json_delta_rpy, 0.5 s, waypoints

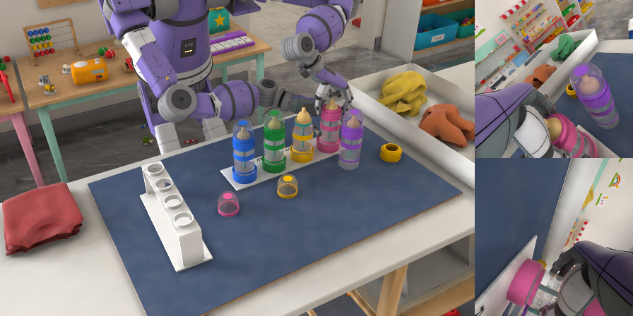R 455 256 73, 96 0 -28, 0 100 0, 51, tips 15 13 124, 23 78 125, 6 79 125, -10 43 56. L 464 256 142, 0 0 -100, -37 -93 0, 53, tips 15 -11 125, 24 -79 126, 6 -79 126, -10 -40 66. Base. Camera 1401 -518 841, -73 36 -58, 47 88 -4

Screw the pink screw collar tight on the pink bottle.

{"right": {"position": {"x": 0.4, "y": 0.1, "z": 0.0}, "rotation": {"roll": 0.1, "pitch": -0.1, "yaw": 0.0}, "grip": 0.37, "thumb": {"thumb_x": 2.0, "thumb_y": 40.0, "thumb_z": -11.0}, "index": {"index_x": -0.8, "index_y": -19.0, "index_z": -3.3}, "middle": {"middle_x": -0.5, "middle_y": -20.4, "middle_z": -6.3}, "ring": {"ring_x": 0.0, "ring_y": 0.0, "ring_z": -0.1}}, "left": {"position": {"x": 0.7, "y": -1.3, "z": -2.8}, "rotation": {"roll": -0.3, "pitch": 0.2, "yaw": -50.4}, "grip": 0.37, "thumb": {"thumb_x": 3.4, "thumb_y": -40.3, "thumb_z": -10.2}, "index": {"index_x": -1.5, "index_y": 18.8, "index_z": -3.9}, "middle": {"middle_x": -0.7, "middle_y": 17.3, "middle_z": -5.8}, "ring": {"ring_x": 0.0, "ring_y": 0.0, "ring_z": -4.8}}}
